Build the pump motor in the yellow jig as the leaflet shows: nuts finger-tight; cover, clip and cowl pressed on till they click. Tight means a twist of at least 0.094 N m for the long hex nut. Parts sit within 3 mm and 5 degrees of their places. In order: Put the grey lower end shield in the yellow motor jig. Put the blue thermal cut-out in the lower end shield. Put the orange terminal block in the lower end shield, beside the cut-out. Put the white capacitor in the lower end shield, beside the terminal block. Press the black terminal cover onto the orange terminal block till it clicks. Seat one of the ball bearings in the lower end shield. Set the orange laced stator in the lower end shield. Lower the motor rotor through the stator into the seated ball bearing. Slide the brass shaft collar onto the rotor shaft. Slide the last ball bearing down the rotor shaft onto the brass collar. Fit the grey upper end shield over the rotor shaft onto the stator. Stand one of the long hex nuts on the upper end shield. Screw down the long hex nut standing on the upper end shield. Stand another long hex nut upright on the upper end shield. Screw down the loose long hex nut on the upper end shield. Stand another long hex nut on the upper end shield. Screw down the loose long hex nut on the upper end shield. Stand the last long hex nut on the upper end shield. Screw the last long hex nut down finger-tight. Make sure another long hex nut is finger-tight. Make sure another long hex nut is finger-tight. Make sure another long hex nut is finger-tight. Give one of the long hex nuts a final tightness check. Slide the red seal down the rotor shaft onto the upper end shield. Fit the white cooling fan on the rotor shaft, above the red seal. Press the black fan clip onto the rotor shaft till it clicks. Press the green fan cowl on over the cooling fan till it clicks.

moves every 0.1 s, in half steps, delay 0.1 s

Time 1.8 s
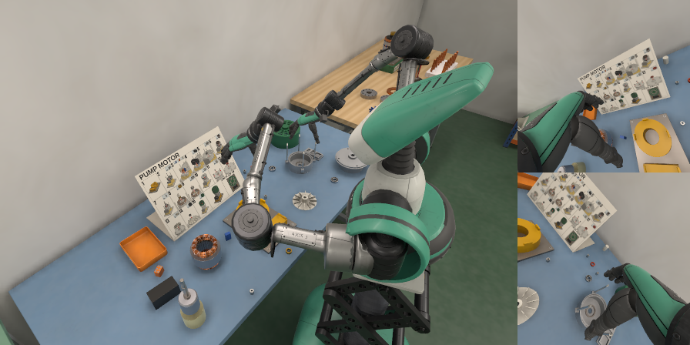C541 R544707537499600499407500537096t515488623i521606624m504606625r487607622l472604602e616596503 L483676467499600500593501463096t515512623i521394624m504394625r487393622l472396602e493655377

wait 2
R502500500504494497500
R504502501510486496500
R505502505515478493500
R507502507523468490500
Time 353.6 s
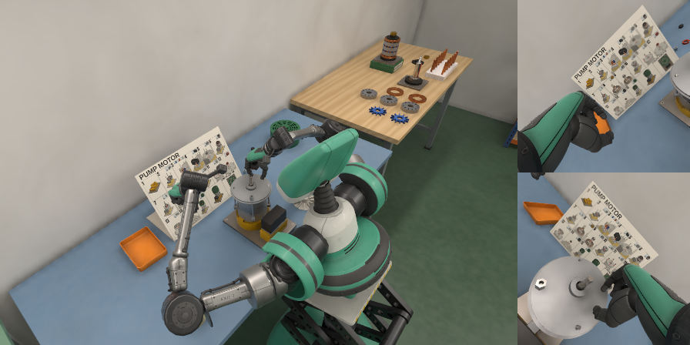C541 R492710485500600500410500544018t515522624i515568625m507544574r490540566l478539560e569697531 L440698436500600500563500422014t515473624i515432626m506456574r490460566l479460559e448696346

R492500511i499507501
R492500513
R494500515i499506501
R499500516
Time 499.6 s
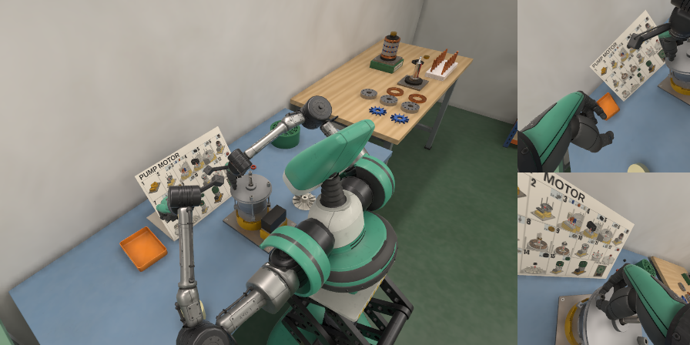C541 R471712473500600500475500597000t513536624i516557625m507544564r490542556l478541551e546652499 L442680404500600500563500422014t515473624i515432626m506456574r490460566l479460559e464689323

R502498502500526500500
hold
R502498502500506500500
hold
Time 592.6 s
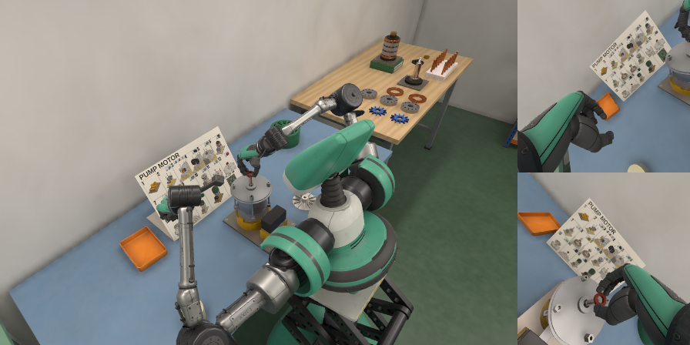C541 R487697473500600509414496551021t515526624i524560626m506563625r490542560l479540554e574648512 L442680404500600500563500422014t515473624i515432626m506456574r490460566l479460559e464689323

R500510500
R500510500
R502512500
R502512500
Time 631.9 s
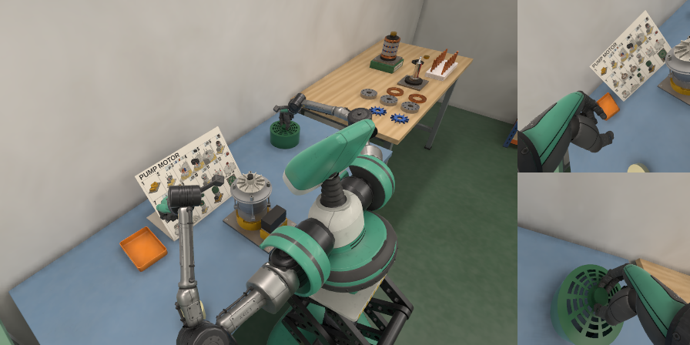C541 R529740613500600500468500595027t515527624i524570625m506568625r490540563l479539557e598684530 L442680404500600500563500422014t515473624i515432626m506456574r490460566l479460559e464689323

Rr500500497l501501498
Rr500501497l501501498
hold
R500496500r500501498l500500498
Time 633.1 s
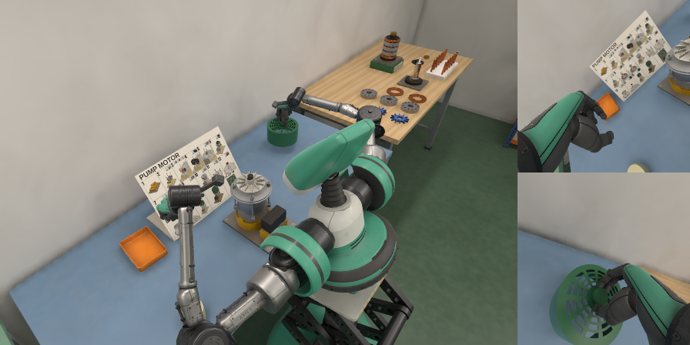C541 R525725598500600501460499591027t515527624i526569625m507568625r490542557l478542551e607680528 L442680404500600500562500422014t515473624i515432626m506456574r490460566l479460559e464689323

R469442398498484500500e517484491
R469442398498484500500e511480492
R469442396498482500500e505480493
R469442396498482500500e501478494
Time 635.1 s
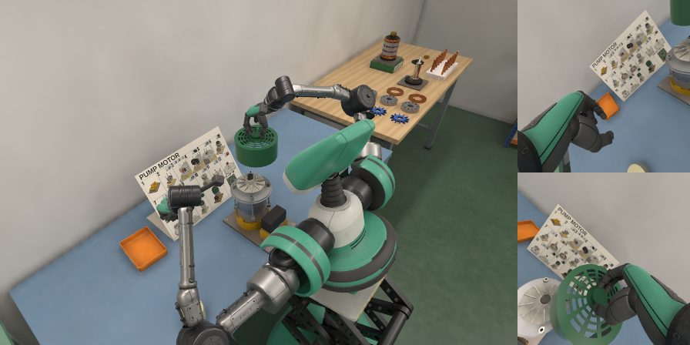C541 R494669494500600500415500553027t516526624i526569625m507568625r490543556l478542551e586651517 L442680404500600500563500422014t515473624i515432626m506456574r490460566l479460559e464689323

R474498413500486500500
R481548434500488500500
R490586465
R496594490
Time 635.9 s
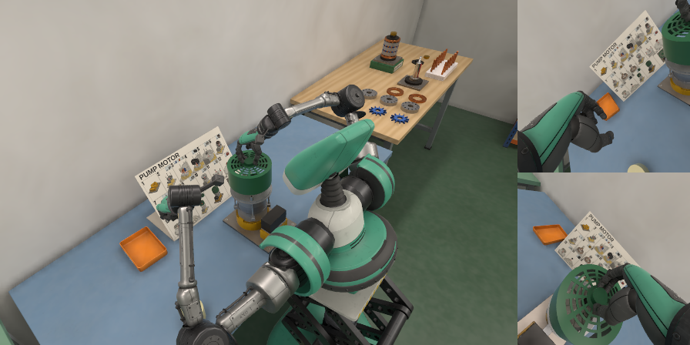C541 R488684474500600500410500544027t517526624i526569625m507568625r490543556l478542551e578651515 L442680404500600500562500422014t515473624i515432626m506456574r490460566l479460559e464689323

hold
R500498500
R500498500
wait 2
R500500500
R502504502t505541480i495476491m498479491
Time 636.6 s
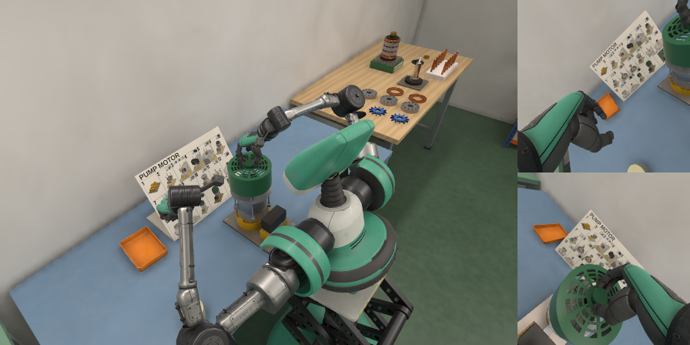C541 R488685474500600500410500544027t517526624i526569625m507568625r490543556l478542551e578651516 L442680404500600500563500422014t515473624i515432626m506456574r490460566l479460559e464689323

R502508502
R500510500
R500510500
R500510500
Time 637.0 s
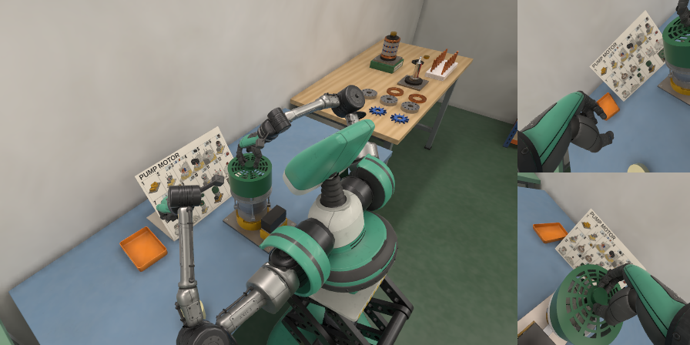C541 R488687475500600500410500544027t517527624i525569625m506567625r490543556l478542551e578652516 L442680404500600500563500422014t515473624i515432626m506456574r490460566l479460559e464689323

R502508500
R502510498
R502510500
R500510500
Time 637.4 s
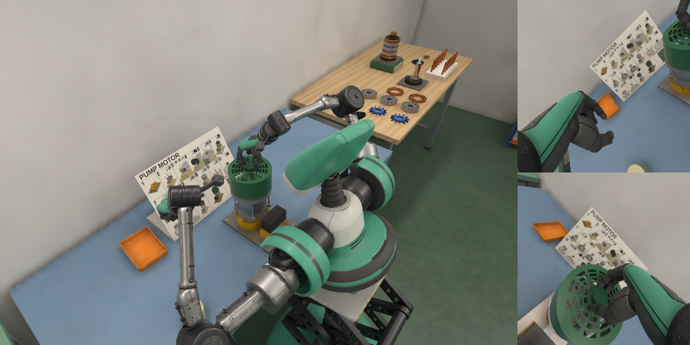C541 R488690475500600500410500544027t517527624i525569625m506567625r490543556l478542551e578652517 L442680404500600500563500422014t515473624i515432626m506456574r490460566l479460559e464689323

R500510500
R500510500t503541480
R500510500
R502510500
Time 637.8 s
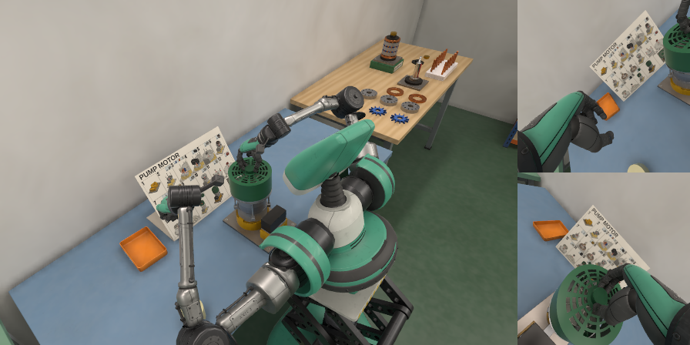C541 R488692475500600500410500544027t517527624i525569625m506567625r490543556l478542551e578653517 L442680404500600500563500422014t515473624i515432626m506456574r490460566l479460559e464689323

R502510498
R500510500
R500512500502500500500
R500498500500500500500
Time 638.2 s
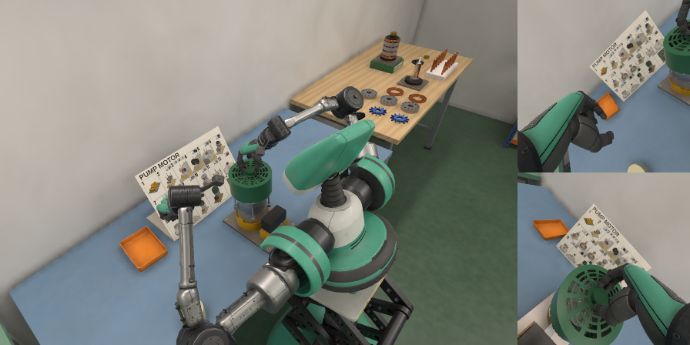C541 R488694474500600500410500544027t516526624i525569625m506567625r490543556l478542551e578654518 L442680404500600500562500422014t515473624i515432626m506456574r490460566l479460559e464689323

hold
hold
hold
hold
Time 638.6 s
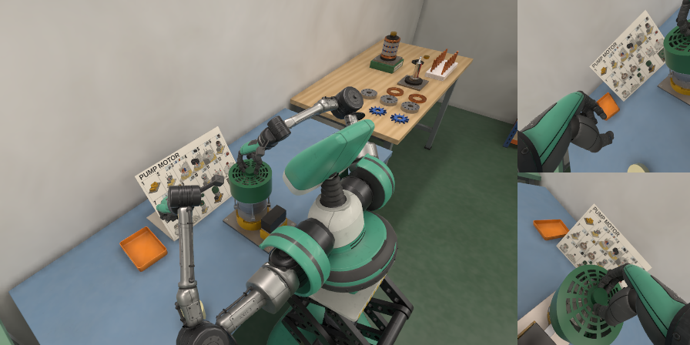C541 R488694474500600500410500544027t516526624i525569625m506567625r490543556l478542551e578654518 L442680404500600500562500422014t515473624i515432626m506456574r490460566l479460559e464689323

hold
R500496502502500500500t501531489i497483495m500486495
Rt500509498i499495499m500496499
Rt500499500i500501500m500501500
R500494502t500499500i500501500m500501500
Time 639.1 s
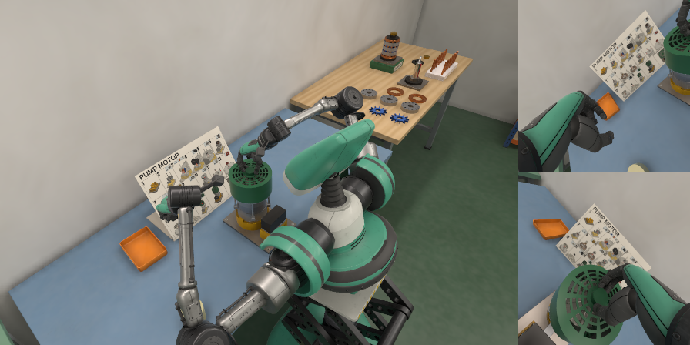C541 R488694474500600501410500544028t516525624i525569625m506568625r490543556l478542551e577654518 L442680404500600500563500422014t515473624i515432626m506456574r490460566l479460559e464689323

Rt500499500i500502500m500502500
R502494500t500499500i500502500m500502500
R502490498t500494499i500506500m500506500r500499502l500499501
R500486500t499494500i499506500r500497503l501498503
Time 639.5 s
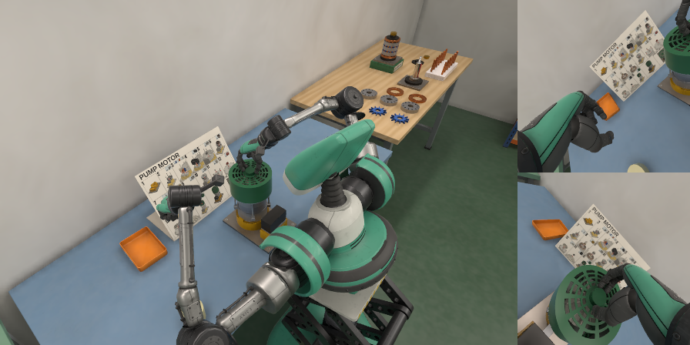C541 R488693475500600501410500544033t516523625i525572625m506570625r490543556l478542551e578654518 L442680404500600500562500422014t515473624i515432626m506456574r490460566l479460559e464689323

R500482500t499496500i499504500r500498506l501498506
R500482500i499500500r500499505l500499504
R502486498t499501500i500498500
Rr500500502l500500502
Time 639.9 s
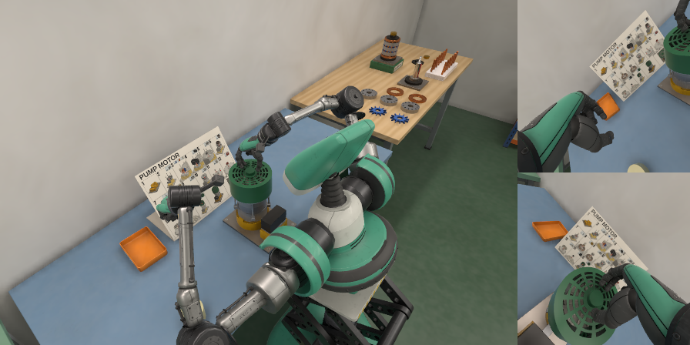C541 R488690475500600501410500544044t516517625i524577625m506575625r490540562l479540556e578653517 L442680404500600500563500422014t515473624i515432626m506456574r490460566l479460559e464689323

R500500500i500499500r500500502
Rr500500502
Rr500500502l500500502
Rr500500502
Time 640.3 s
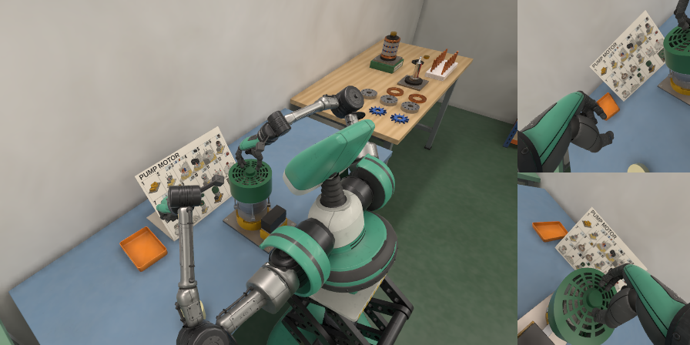C541 R488689475500600501410500544042t515518624i524575625m506575625r490541564l478540558e577653517 L442680404500600500563500422014t515473624i515432626m506456574r490460566l479460559e464689323

R504490501t500495500i500505500m500506500
R509474505t500489500i500511500m500511500l501499501
R525462514t500487500i500513500m500514500
R550464530
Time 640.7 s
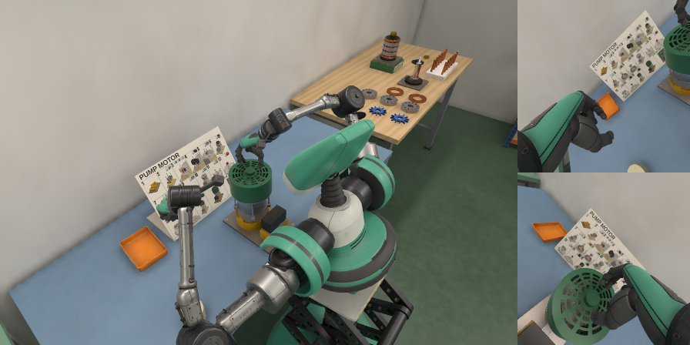C541 R489686475500600501410500544056t515511625i524583626m506583626r490540566l479539560e578652517 L442680404500600500563500422014t515473624i515432626m506456574r490460566l479460559e464689323

R574470545
R588474553t500498500e590528520
R588476553i500501500e589532514
R581480548e581534509
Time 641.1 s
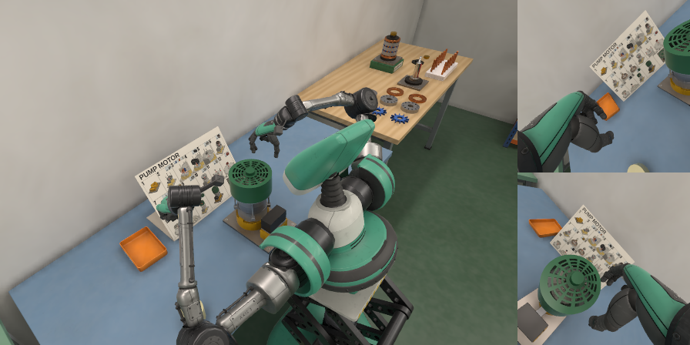C541 R504680484499600501410499544070t515504624i524589625m506590625r490540566l479539560e592656520 L442680404500600500562500422014t515473624i515432626m506456574r490460566l479460559e464689323

R565484538e562532506
R547486529e545522503
R527492518
R513496508500500498500
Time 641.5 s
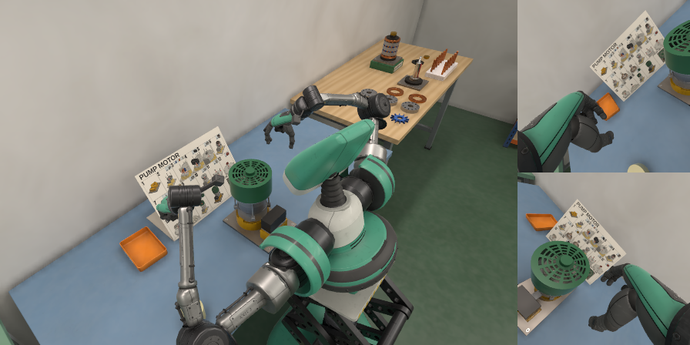C541 R516677492499600501410499544071t515504625i524589625m506590625r490540566l479539560e606663522 L442680404500600500563500422014t515473624i515432626m506456574r490460566l479460559e464689323

hold
hold
hold
hold
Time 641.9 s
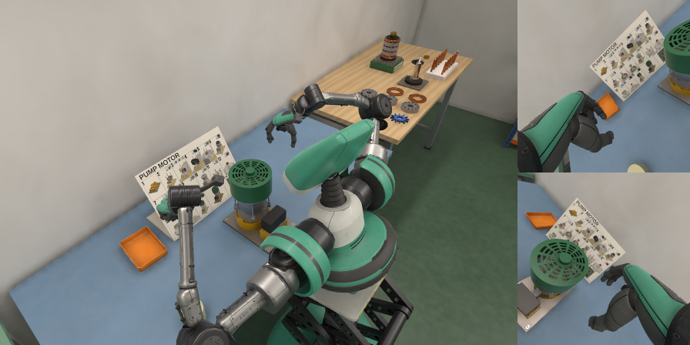C541 R517677492500600501410500544071t515504625i524589625m506590625r490540566l479539560e607663522 L442680404500600500563500422014t515473624i515432626m506456574r490460566l479460559e464689323

hold
hold
hold
hold
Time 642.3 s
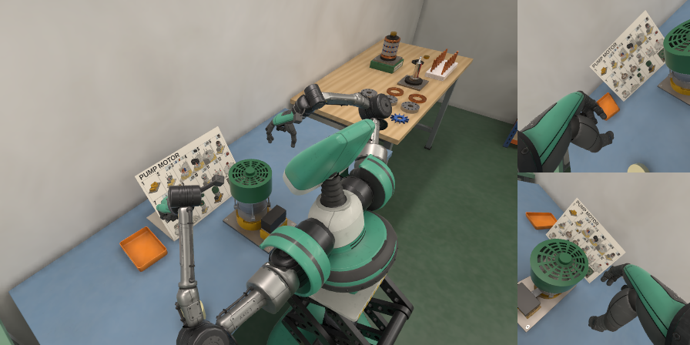C541 R517677492500600501410500544071t515504625i524589625m506590625r490540566l479539560e607663522 L442680404500600500563500422014t515473624i515432626m506456574r490460566l479460559e464689323

hold
hold
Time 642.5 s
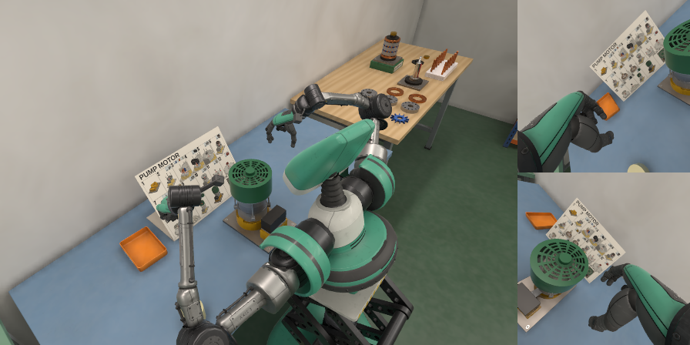C541 R517677492500600501410500544071t515504625i524589625m506590625r490540566l479539560e607663522 L442680404500600500563500422014t515473624i515432626m506456574r490460566l479460559e464689323

hold
hold
hold
hold
R500500500
done
